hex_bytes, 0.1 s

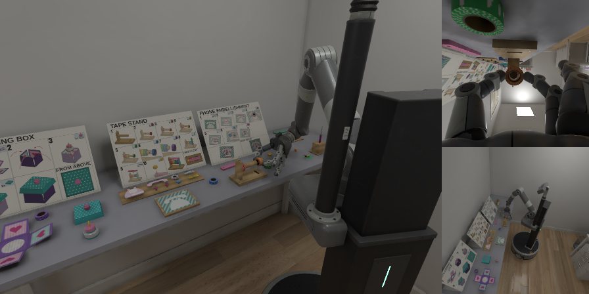R 192 510 1028, -76 42 -49, 54 -1 -84, 35, tips 0 -32 176, 30 94 177, 0 26 178, -30 94 176. Base. Camera 583, 0 39 92, 100 1 0

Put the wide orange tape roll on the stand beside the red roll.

7F57FB81B7F98057EFDE8800800800800800800800800800800800800800800800
